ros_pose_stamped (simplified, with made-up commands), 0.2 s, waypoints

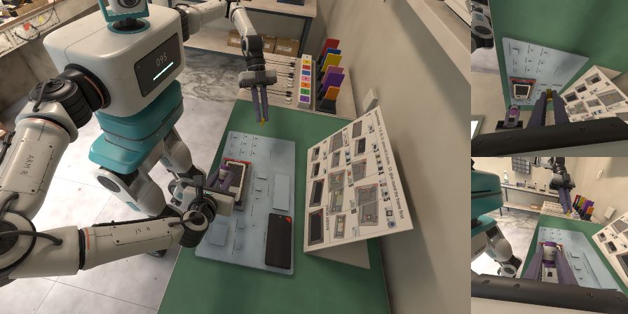R 379 -99 901, -7 90 -42, 99 9 4, 29. L 421 159 943, 41 -58 -71, 81 58 0, 16. Base. Camera 530 -505 1505, -18 62 -77, 93 35 6
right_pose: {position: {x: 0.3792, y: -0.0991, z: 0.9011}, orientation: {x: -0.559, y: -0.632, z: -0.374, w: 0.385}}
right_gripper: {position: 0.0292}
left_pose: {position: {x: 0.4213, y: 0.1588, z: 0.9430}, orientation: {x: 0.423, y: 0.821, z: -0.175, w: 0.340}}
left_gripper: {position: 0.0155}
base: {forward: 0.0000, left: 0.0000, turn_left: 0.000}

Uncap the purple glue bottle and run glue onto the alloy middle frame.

right_pose: {position: {x: 0.3921, y: -0.1122, z: 0.9242}, orientation: {x: -0.494, y: -0.688, z: -0.422, w: 0.323}}
right_gripper: {position: 0.0277}
left_pose: {position: {x: 0.4214, y: 0.1586, z: 0.9431}, orientation: {x: 0.423, y: 0.821, z: -0.175, w: 0.340}}
left_gripper: {position: 0.0097}
